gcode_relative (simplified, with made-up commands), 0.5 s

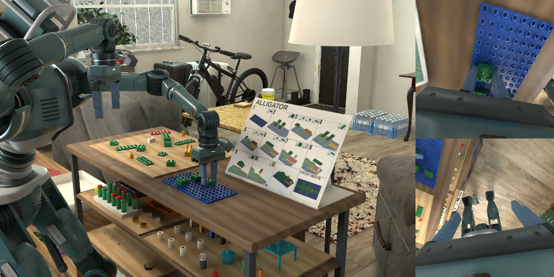R 331 -120 327, 0 0 -100, 0 -100 0, 110. L 553 170 25, 0 0 -100, -65 -76 0, 31. Base. Camera 825 -1292 590, -18 95 -27, 98 18 -1

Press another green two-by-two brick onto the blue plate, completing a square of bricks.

T2 G91 G1 X-0.7 Y2.8 Z17.2 A0.0 B0.1 C0.2 S45.6
